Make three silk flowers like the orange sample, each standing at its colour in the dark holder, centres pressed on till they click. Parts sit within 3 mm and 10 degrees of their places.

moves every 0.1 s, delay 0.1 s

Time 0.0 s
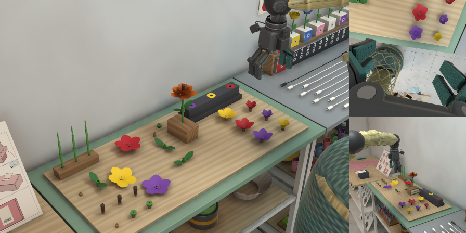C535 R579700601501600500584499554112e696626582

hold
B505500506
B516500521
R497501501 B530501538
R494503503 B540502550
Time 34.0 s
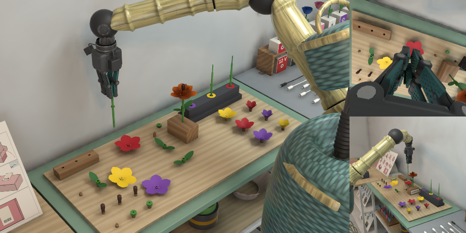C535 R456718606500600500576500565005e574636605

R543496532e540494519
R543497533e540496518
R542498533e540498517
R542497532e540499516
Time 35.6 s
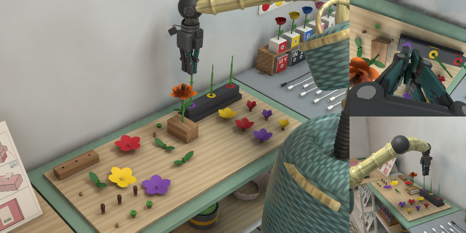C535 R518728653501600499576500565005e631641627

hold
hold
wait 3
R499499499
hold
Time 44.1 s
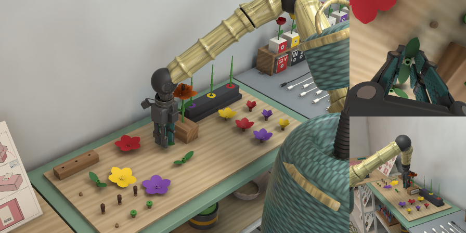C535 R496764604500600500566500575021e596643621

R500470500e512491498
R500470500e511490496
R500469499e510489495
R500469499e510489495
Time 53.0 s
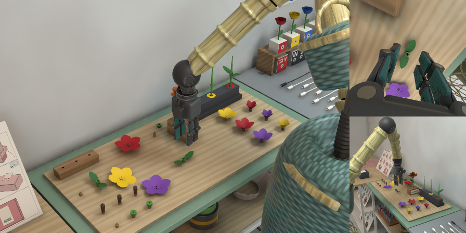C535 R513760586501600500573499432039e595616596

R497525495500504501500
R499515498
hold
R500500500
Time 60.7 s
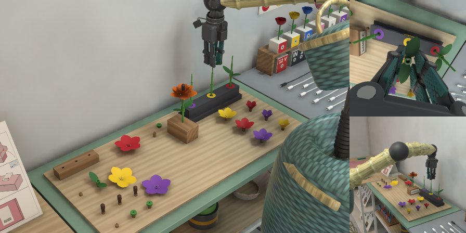C535 R540726667501600499575500566021e651647629

R500518500e499508504
R500518500e500509504
R500515500e500507504
R500514499
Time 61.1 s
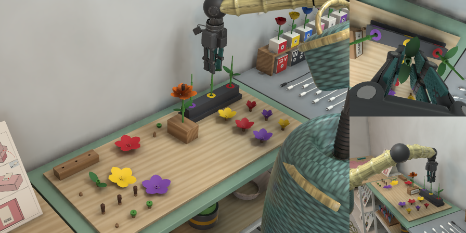C535 R540734667501600499575500566021e651650631

R500516499
R500521499
R500523500
R500519500
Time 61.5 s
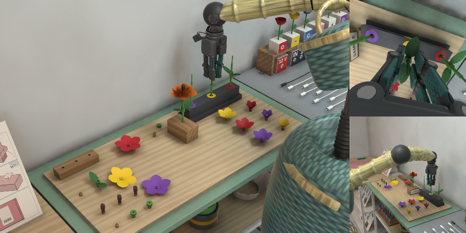C535 R540743667501600499575500566021e650653632

R500511499e500506503
R500504499e501505502
R500501499
hold
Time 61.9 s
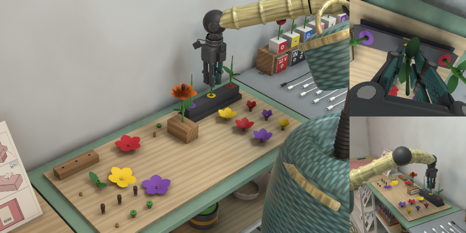C535 R540746667501600499575500566021e650654633

hold
R499500499500500500518
hold
hold
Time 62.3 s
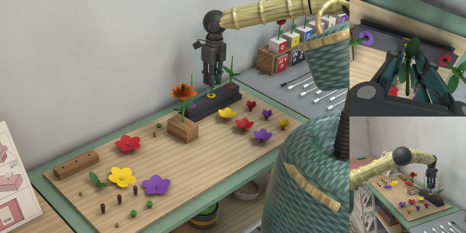C535 R540746667501600499575500566039e649654633

hold
R500494500
R500484500
R500472499
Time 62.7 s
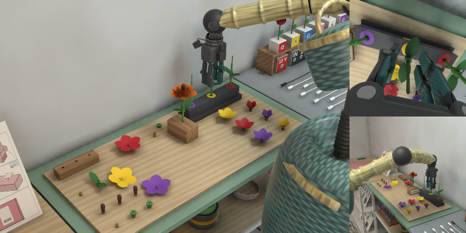C535 R540742667501600499575500566039e650653632

R500461498e504488493
R499459498e503489494
R498464498e501489494
R493473493e496489494
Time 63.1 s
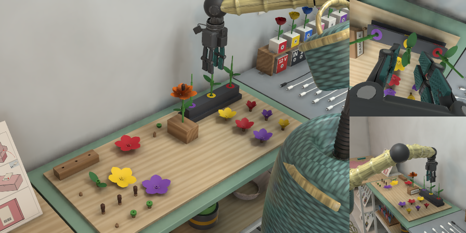C535 R540727667501600499575500566039e652648630

R486483485e489489495
R478490477e483489496
R470494470e477488496
R465495464e472488495
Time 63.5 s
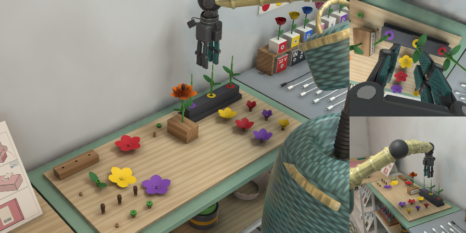C535 R529722656501600499575500566039e645643628

R463494461e469487493
R462494461e468487492
R462493461e466488492
R462494461e466488491
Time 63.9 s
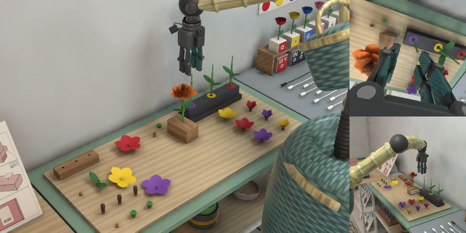C535 R514719641501600500575499566039e630637624

R462496461e465489490
R462500461e464492489
R462505461e463495490
R463511462500500500497e462497490
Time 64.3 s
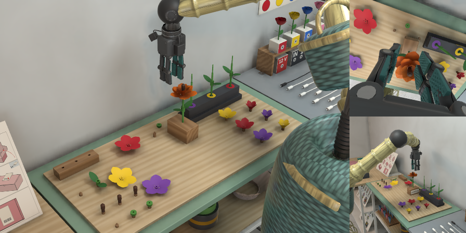C535 R498719624501600500575499566039e614633619

R465518464e461500491
R465523464e461503491
R466524465e461505490
R466524465e461506489
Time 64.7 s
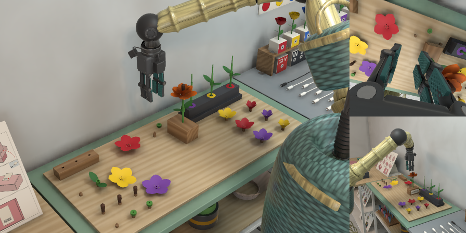C535 R480730606502600500575499566036e596634615

R466524465e460507488
R466525465500501501500e460508487
R466525465e460510486
R466524465e460512485
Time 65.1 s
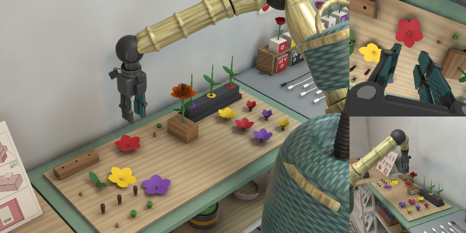C535 R465740591502600500576499565036e577638609

R465524465e460513483
R466524465e460514481
R466524465e461515480
R466524465e462516479
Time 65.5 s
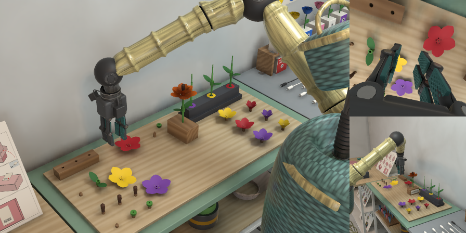C535 R452750578502600500576499565036e560644600

R467524466e464518479
R471522470e469517481
R477521477
R484519485
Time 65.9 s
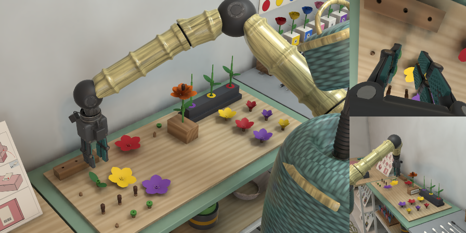C535 R440760564502600500576499565036e545652591

R492518493
R498513498
R500506499
hold
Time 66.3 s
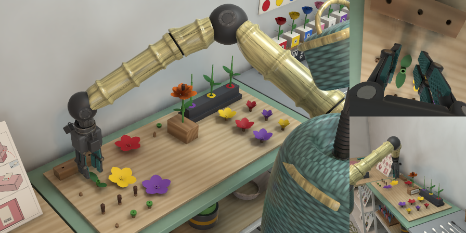C535 R438765562501600500576499565036e542655590

hold
hold
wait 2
R501500501
hold
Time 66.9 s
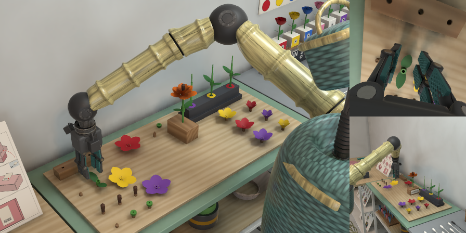C535 R438765562501600500576499565036e542654590

hold
hold
R500506499
R500512499e498508503
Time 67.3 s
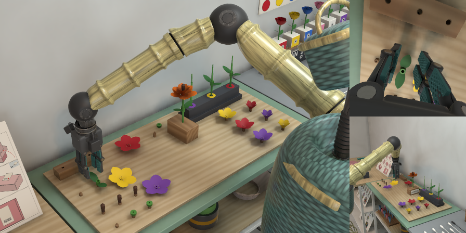C535 R438766563501600500576499565036e542655590

R500514500
R500511501
R501505500
hold
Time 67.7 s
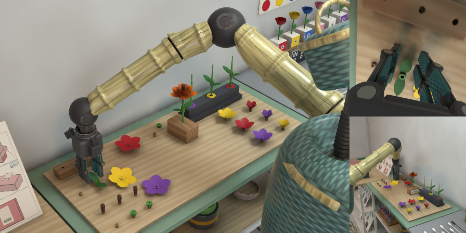C535 R438771563501600500576499565036e540658591

hold
R500500500500500500493
hold
hold
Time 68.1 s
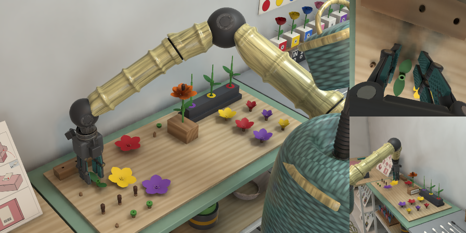C535 R438771563501600500576499565031e540658591

hold
R500500500500500500486
hold
hold
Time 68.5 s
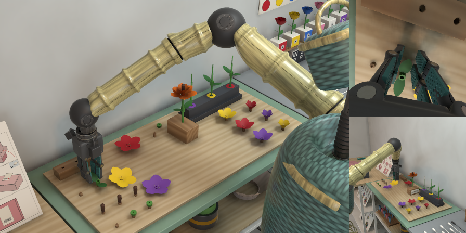C535 R438771563501600500576499565020e540658591

hold
R500500500500500500493
R500500500500500500504
hold
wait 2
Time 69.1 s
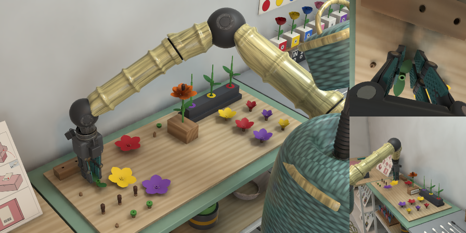C535 R438771563501600500576499565020e540658591

hold
R500489500
R502479501
R507474507
R513475515e519487512
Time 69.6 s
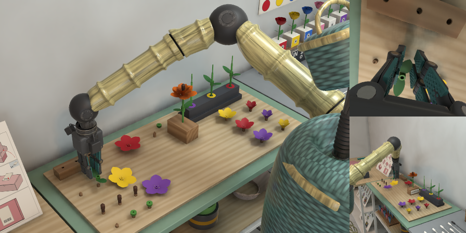C535 R440763565501600500576499565020e543653591

R519476525
R524475532
R528473535e535484522
R530473536e537485523
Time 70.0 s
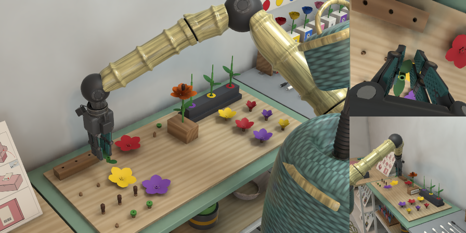C535 R451751579500600500576500565020e557646599

R530474537e537486521
R530474538e538487519
R531476538e538489518
R531476539e538490517
